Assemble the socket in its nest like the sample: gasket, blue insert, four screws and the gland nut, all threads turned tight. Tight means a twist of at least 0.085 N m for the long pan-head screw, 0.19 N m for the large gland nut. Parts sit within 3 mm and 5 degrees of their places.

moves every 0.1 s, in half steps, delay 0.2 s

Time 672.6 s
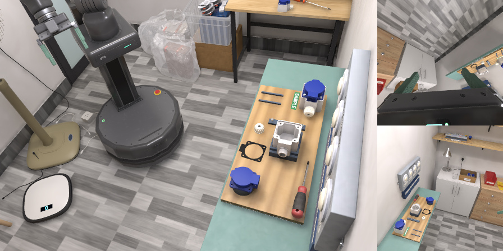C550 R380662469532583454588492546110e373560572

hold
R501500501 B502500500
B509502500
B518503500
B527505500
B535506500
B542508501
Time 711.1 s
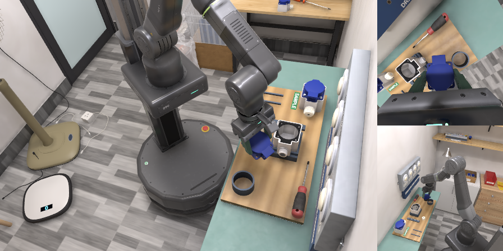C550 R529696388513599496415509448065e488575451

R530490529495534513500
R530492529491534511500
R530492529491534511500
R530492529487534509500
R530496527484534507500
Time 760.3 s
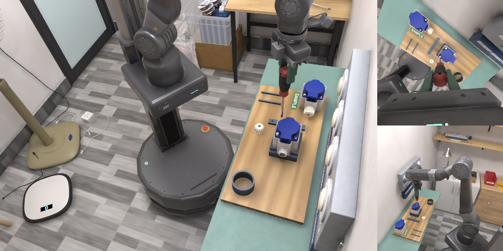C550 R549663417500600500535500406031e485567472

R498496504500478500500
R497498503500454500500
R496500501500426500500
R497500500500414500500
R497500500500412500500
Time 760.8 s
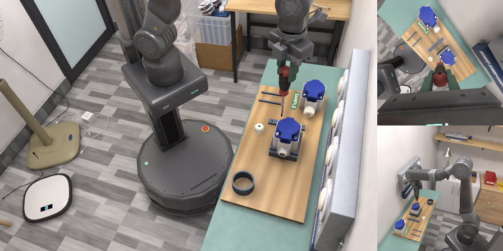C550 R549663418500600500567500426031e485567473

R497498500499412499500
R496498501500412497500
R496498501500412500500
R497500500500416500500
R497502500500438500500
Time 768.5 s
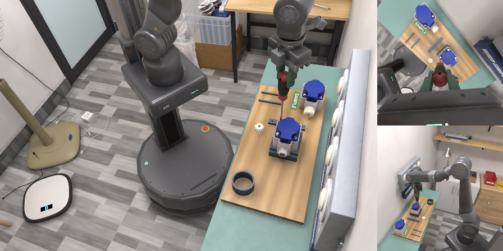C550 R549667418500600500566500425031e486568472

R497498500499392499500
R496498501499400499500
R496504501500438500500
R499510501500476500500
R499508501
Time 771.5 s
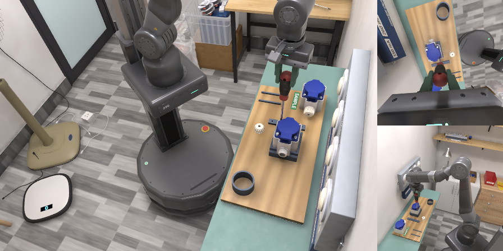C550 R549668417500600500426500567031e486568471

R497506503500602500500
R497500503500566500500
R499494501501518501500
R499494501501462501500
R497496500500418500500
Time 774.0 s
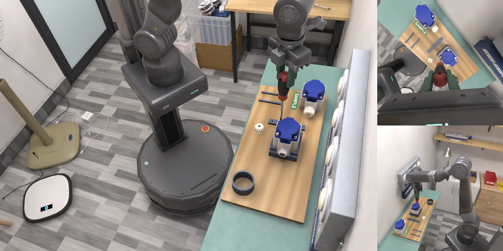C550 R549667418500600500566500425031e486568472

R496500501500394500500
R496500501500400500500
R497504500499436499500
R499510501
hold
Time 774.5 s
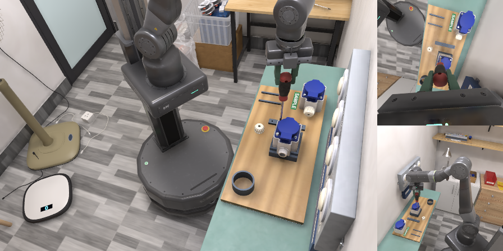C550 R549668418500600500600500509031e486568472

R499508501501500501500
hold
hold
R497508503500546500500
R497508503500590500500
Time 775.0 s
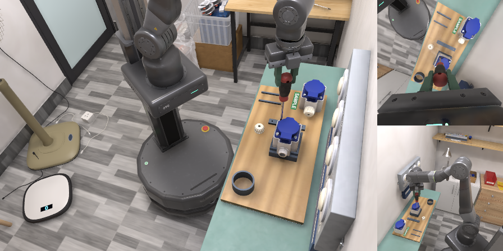C550 R549668418500600500599500514031e486568472

R499508501501608499500
R499508501503610500500
R499506501501610501500
R499506501500610500500
R499506501500608500500
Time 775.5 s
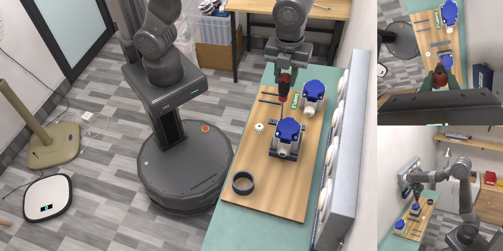C550 R549668418500600500578499437031e486568472

R500506500500608500500
R500506500500610500500
R499506499501610499500
R497506500501610499500
R497506500500610500500
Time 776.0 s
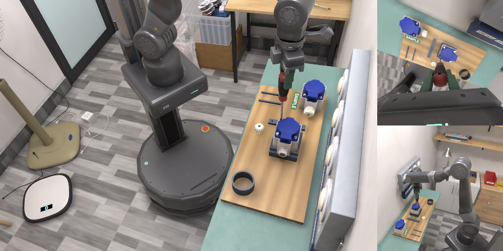C550 R549668418500600499489499401031e486568471

R499506501500610500500
R499506499500610500500
R499506499500610500500
R497506500500610500500
R497506500500608500500
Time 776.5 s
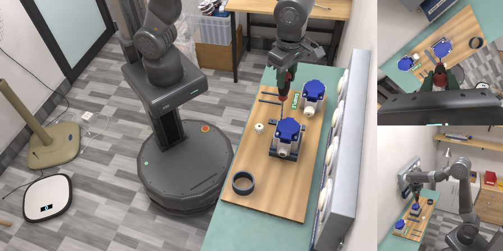C550 R549668417500600500410500455031e487568471

R497506500500608500500
R497506500500610500500
R496506501500610500500
R496506501500610500500
R496506501500610500500
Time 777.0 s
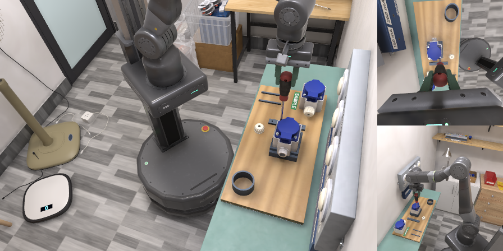C550 R549669417500600500414500551031e486568471

R496506501500610500500
R496504501501602501500
R497498500501566501500
R497492500501518501500
R499492501500460500500
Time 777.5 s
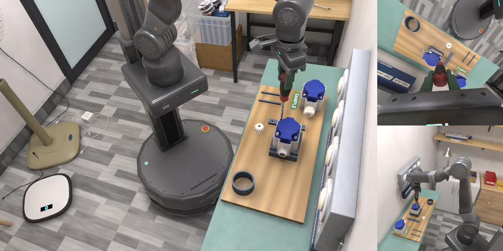C550 R549669417500600500491500600031e486568471

R499494501500416500500
R499498501500398500500
R499498501500394500500
R499498501500392500500
R499498501500392500500
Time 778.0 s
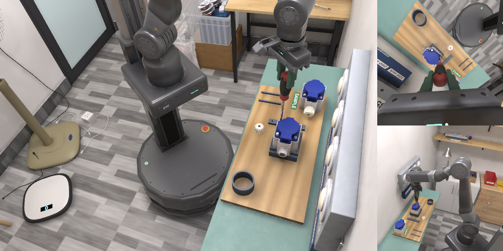C550 R549668417500600500439500579031e486568471

R499498501500394500500
R499498501500394500500
R499498501500392500500
R499498501500392500500
R499500501500394500500
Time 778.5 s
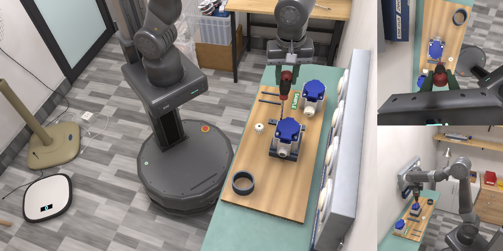C550 R549668417500600500400500491031e486568471

R497500503500394500500
R497498503500392500500
R496496501500392500500
R497498500500392500500
R499498501500392500500
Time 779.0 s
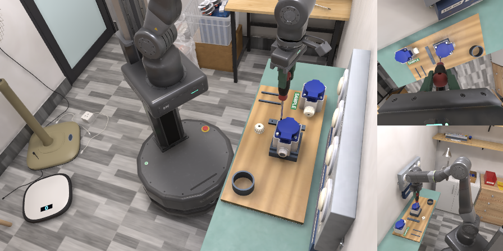C550 R549668418500600500454500411031e486568472

R497498503500394500500
R496498501500394500500
R496498501500392500500
R497498500500392500500
R496498501500394500500
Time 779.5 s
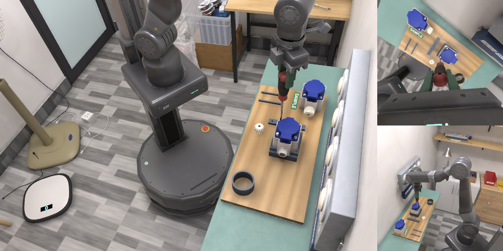C550 R549668418500600500550500413031e486568472

R496498501500394500500
R497498500500392500500
R497500500500400500500
R497506500501438499500
R499510501501476499500
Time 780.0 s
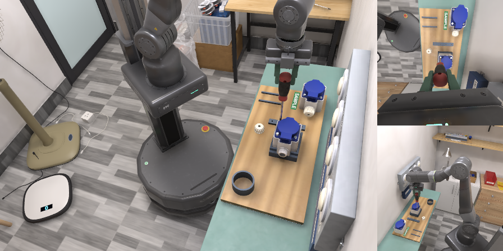C550 R549668418500600500600500495031e486568472

R497508503500496500500
R497506503
hold
hold
R499506501500546500500
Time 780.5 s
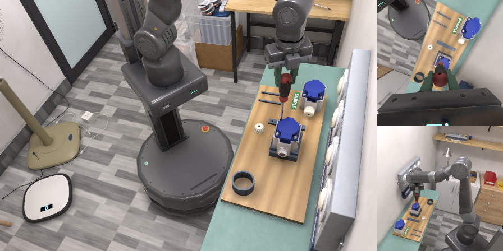C550 R549669418500600500599500513031e486568472

R499506501500590500500
R499506501500606500500
R499506501500608500500
R499506501500610500500
R499506501500610500500
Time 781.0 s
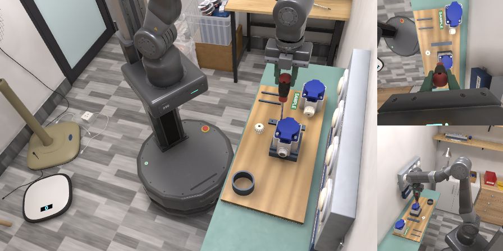C550 R549669418500600499584499446031e486568472

R499506501500610500500
R500506500501610499500
R499506499501610499500
R499506499501610499500
R499506501500610500500
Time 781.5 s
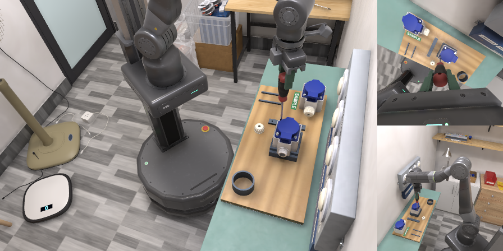C550 R549669418500600500499500400031e486568471

R499506501500610500500
R497506500500610500500
R499506499501610499500
R499506499500610500500
R497506500500610500500
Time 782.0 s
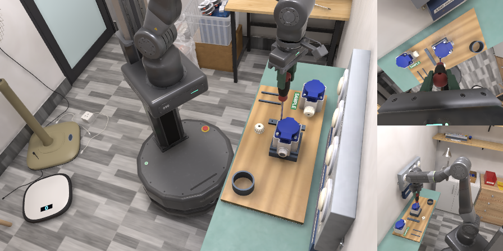C550 R549669417500600500415500447031e487568471

R497506500500608500500
R497506500500608500500
R497506500500610500500
R496506501500610500500
R496506501500610500500
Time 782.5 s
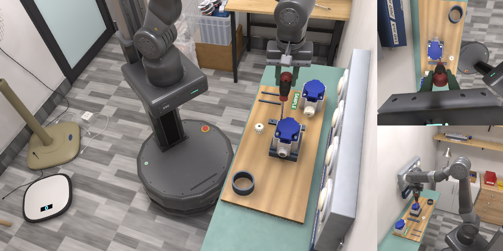C550 R549669417500600500409500542031e487568471

R496506501500610500500
R496506501500610500500
R496504501500602500500
R497498500501566501500
R497492500501518501500
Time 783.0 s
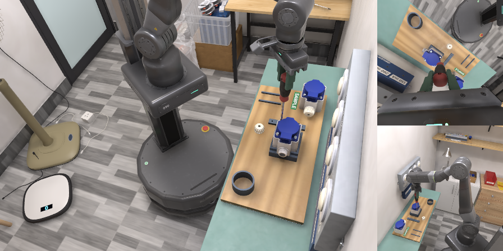C550 R549669417501600500484500599031e486568471

R499492501500462500500
R497494503500418500500
R499498501500396500500
R500498500500392500500
R500498500500394500500
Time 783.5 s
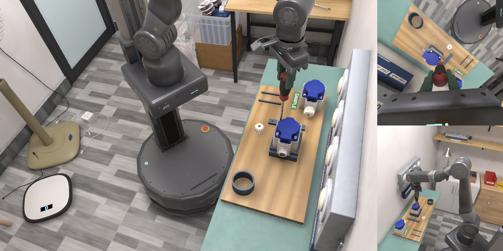C550 R549668417500600500446500584031e486568471

R499498501500394500500
R499498501500392500500
R499498501500392500500
R499498501500394500500
R497498503500394500500
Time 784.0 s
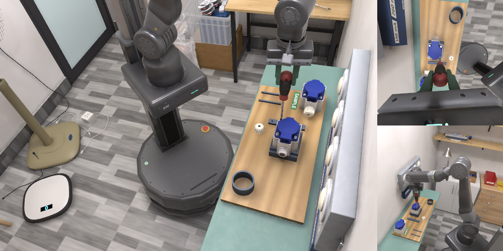C550 R549668417500600500400500501031e487568471

R497498503500392500500
R499498501500392500500
R499498501500392500500
R497500503500394500500
R496498501500394500500
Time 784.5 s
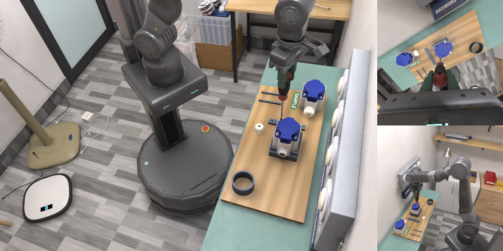C550 R549668418500600500446500416031e486568471

R496498501500392500500
R497498500500392500500
R499498501500392500500
R497498503500394500500
R496498501500394500500
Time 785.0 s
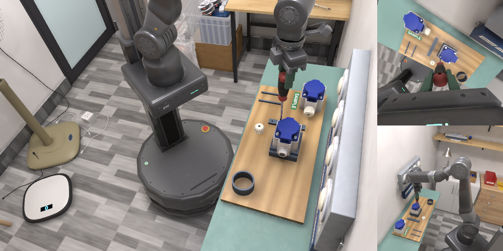C550 R549668418500600500541500409031e486568472

R496498501500392500500
R497498500500392500500
R497498500500392500500
R497500500500400500500
R497506500501438499500
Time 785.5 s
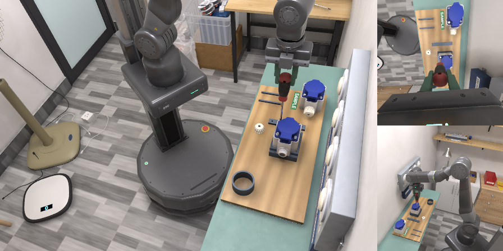C550 R549668418500600500599500485031e486568472

R497510500501478499500
R496508501500496500500
R497506503
hold
hold
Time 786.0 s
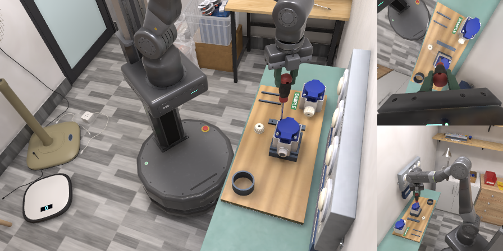C550 R549669418501600500599499514031e486568471

R499506501500546500500
R499506501500590500500
R499506501500608500500
R499506501500608500500
R499506501500610500500
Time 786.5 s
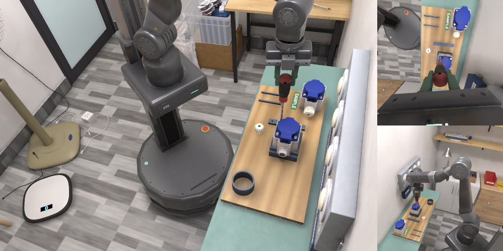C550 R549669418500600500593499463031e486568471

R499506501500610500500
R499506501500610500500
R499506501500610500500
R499506499501610499500
R499506499501610499500
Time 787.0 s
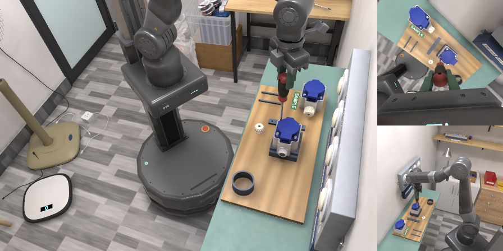C550 R549669418500600499519499402031e486568472

R499506499500610500500
R499506501500610500500
R497506500500610500500
R497506500500608500500
R497506500500608500500
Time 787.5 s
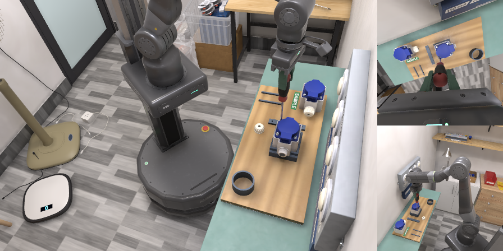C550 R549669418500600500428500431031e487568471

R497506500500610500500
R497506500500610500500
R497506500500610500500
R497506500500610500500
R497506500500610500500
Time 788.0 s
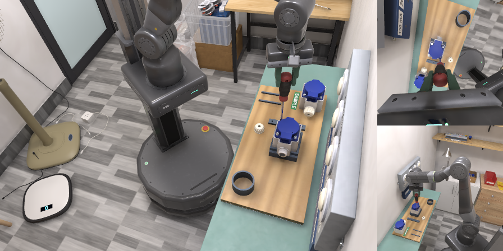C550 R549669417500600500403500523031e487568471

R496506501500610500500
R496506501500610500500
R496506501500610500500
R496504501500602500500
R496498501500566500500
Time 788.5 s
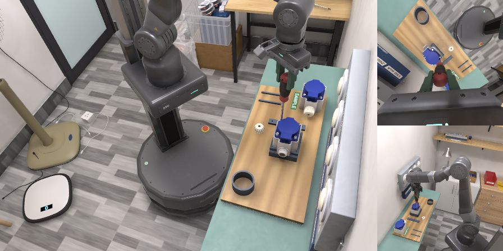C550 R549669417500600500467500594031e487568471

R499492501500518500500
R499492501501462501500
R499494501500418500500
R500498500500398500500
R499498501500392500500
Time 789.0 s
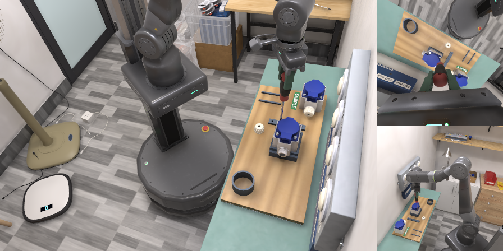C550 R549668417500600500464500593031e486568471

R499498501500392500500
R499498501500394500500
R499498501500394500500
R499498501500392500500
R499498501500392500500
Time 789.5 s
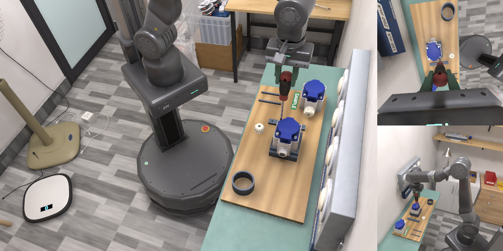C550 R549668417500600500402500521031e487568471

R499498501500392500500
R499498501500392500500
R499498501500394500500
R497500503500394500500
R496500501500392500500
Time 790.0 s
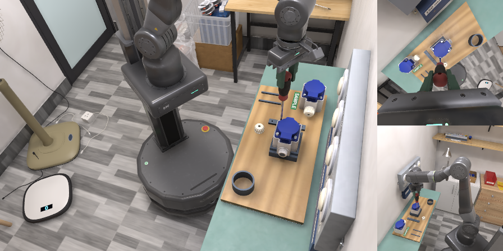C550 R549668418500600500430500429031e487568471

R496498501500392500500
R496496501500394500500
R497498503500394500500
R499498501500392500500
R497498500500392500500
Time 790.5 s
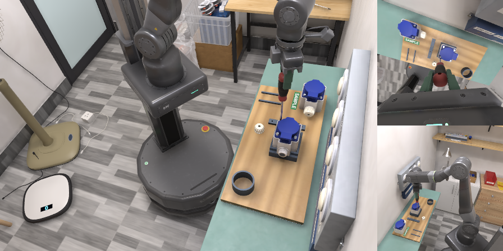C550 R549668418500600500522500402031e486568472

R496498501500392500500
R496498501500394500500
R497498500500394500500
R497498500500392500500
R497500500500400500500
